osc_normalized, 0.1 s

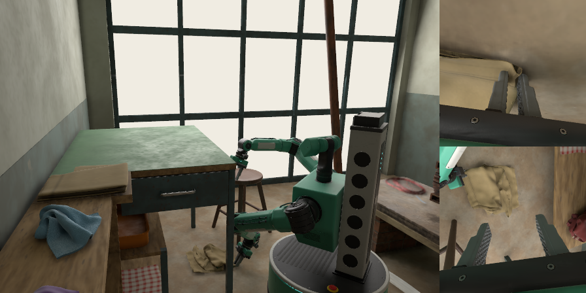R 621 -85 564, 17 39 -90, 52 74 42, 60. L 547 -33 20, 31 40 -86, -86 50 -7, 13. Base. Camera -348 1505 1225, 54 -81 -25, -83 -56 1

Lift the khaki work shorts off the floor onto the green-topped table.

[0.000, 0.000, 0.000, 0.000, 0.000, 0.000, -0.09, 0.004, -0.001, 0.001, 0.000, 0.000, 0.000, 0.84, 0.000, 0.000, 0.000]
